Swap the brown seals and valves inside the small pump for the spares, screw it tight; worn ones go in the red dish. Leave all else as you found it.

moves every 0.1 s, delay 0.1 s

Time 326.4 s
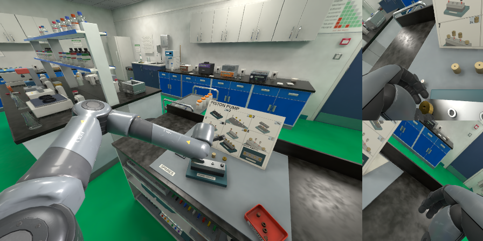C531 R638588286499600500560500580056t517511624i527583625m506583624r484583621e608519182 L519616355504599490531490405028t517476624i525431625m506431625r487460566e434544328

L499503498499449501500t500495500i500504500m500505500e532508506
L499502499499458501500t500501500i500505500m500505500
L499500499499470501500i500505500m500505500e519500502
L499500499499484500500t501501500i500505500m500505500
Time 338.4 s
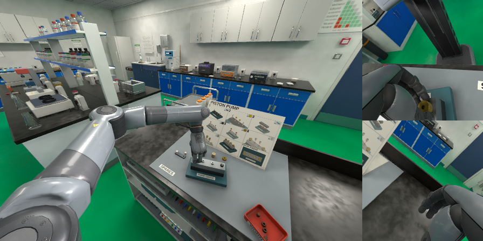C531 R638588286499600500560500580056t517511624i527583625m506583624r484583621e607519181 L518617354499599511484489598018t518473624i525437624m506440624r486458557e443549330

L498497500m500492499r500501503
L499489500t499505500i501494500m500488500r500502506
R500500501 L502482500501497500500t499502501m500492501r500502506
L505480500502489501500m500497501r500501505e496486498
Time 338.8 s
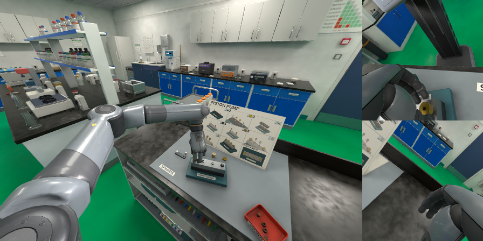C531 R638588286499600500560500580056t517511624i527583625m506583624r484583621e607519181 L518614354499599511483489598031t518477623i526431624m506430624r487459562e443548330

L513482503504479502500r500500504
L528488508504466502500m500501500
R500499499 L543495514504456502500m500501500e518493502
L554502518503452501500e528495503
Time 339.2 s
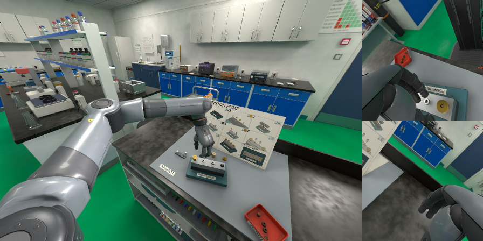C531 R638588286499600500560500580056t517511624i527583625m506583624r484583621e608519182 L527608356490598515447482583032t517477624i526430624m506429624r487460566e443543330

L558509520501451500500e533500502
L557515521500450498500e536501501
L553520521500450496500e534501499
L546526519501451494500e530501498
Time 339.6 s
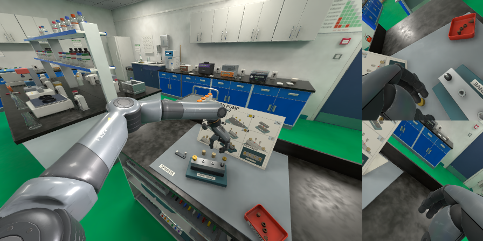C531 R638588286499600500560500580056t517511624i527583625m506583624r484583621e607519182 L550613364481598504405481524032t517477624i526429624m506429624r487460566e457542330

L538528515501454493500e528497496
L525523510502461493500e520488494
R500500500 L512516506504468493500
L506515503504471493500e507488496
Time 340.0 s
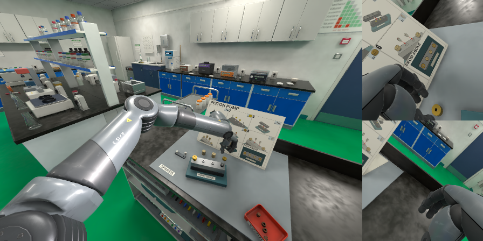C531 R638588286499600500560500580056t517511624i527583625m506583624r484583621e607519181 L565624369489599496408489461032t517477624i526429624m506429624r487460566e469541328

L503515500504475494500e503499499
L501514500504479494500
L501509500503487495500
L500504500501495498500
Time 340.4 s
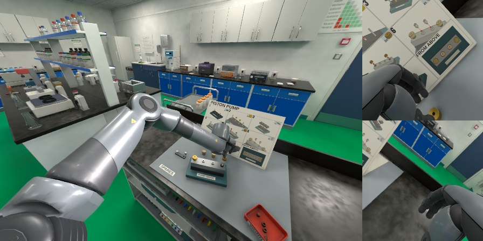C531 R638588286499600500560500580056t517511624i527583625m506583624r484583621e607519182 L566630369499600500427499432032t517477624i526429624m506429624r487460566e471539328

hold
hold
L498502498
L497505497500499500500
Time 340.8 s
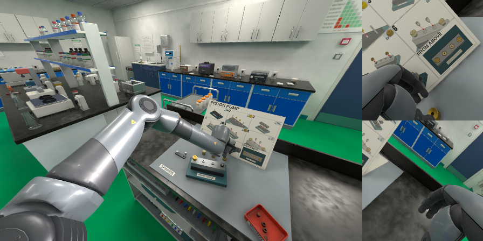C531 R638588286499600500560500580056t517511624i527583625m506583624r484583621e607519182 L566630369500600500428500430032t517477624i526429624m506429624r487460566e470540328

L497508498
L498511499
L500512500
L500512500t500497500i500502500m500502500
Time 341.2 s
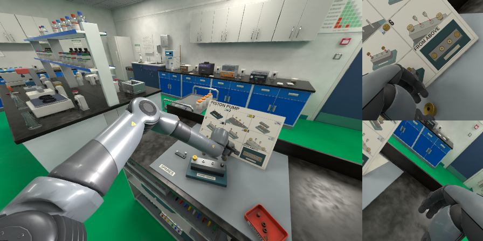C531 R638588286499600500560500580056t517511624i527583625m506583624r484583621e607519182 L565634368500600500429500430032t517477624i526429624m506429624r487460566e470543329

L500509500t500495500i500504500m500505500
L500506500t500495500
Lt500495500i500504500m500505500
Lt500496500i500504500m500505500
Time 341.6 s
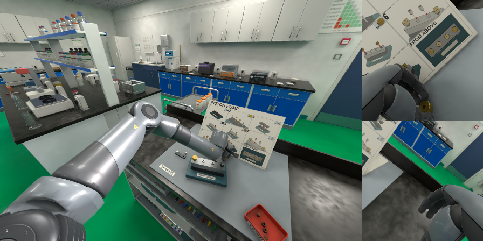C531 R638588286499600500560500580056t517511624i527583625m506583624r484583621e607519182 L566637368500600500429500430023t517473624i525433624m506434624r487460566e470546329

Lt500496500i500504500m500505500
Lt499500500i500504500m500499500
Li500504501m500499500
Li500504500
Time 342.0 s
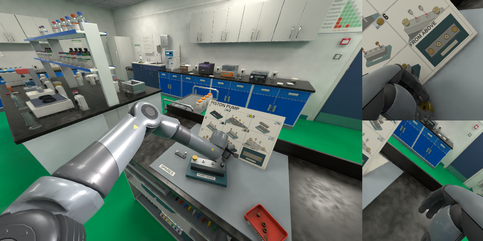C531 R638588286499600500560500580056t517511624i527583625m506583624r484583621e607519182 L566637368500600500429500430018t517471624i525438625m506436625r487460566e470546329

L500499500500499500500t501492498i500502499m500504499
L500492500500492500500t502486496i500503498m500507498r500500497e503494499
L500481499499482499500t502490498i500501499m500505499e502488498
L498466495499468499500t500495499i500501500m500503499r500500497e506480496
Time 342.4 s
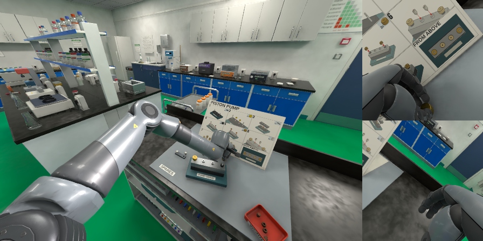C531 R638588286499600500560500580056t517511624i527583625m506583624r484583621e607519181 L566635368500600500436500424006t518463622i525441624m506440624r487460565e470545329

L495454490499457500500t500498500i500501500m500501500r500500497e512474493
L491451480499452500500t499505502i500499501m500500501r500500503e517469489
L485456469499450501500t499502502i500503501m500503501
L480469461499449501500t499500502
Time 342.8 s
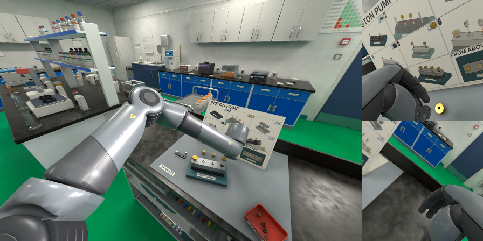C531 R638588286499600500560500580056t517511624i527583625m506583624r484583621e607519182 L562616363501600500495500400006t517463623i525440624m506441624r487460564e474534326

L477483457498450501500t500497501i499506500m500505500e519489490
L480495463498454501500t500495500i499506500m500505500e520496491
L485502471499461501500t500497500i500502500m500501500
L491508482499475502500t501491497i500505498m500503498r500500499
